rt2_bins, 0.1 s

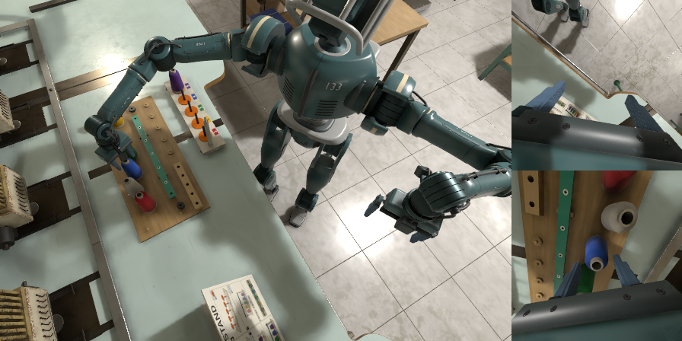R 531 -497 126, 0 0 -100, 100 -1 0, 58. L 362 359 386, 0 0 -100, 0 100 0, 110. Base. Camera 724 168 1068, -40 -22 -89, -53 85 3

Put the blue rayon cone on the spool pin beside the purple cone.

0 128 128 123 128 128 128 121 128 128 128 128 128 128 0 128 128 128
